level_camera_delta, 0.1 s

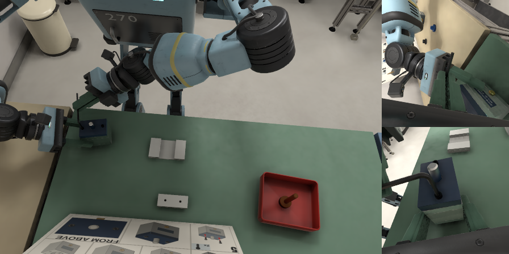R -258 710 335, 81 57 13, 17 -1 -99, 48. L -268 631 384, -83 47 -29, 47 88 9, 3. Base. Camera 740, 5 89 46, 100 -5 0

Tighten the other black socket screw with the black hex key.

R499504501500500501490 L502501500500505500497
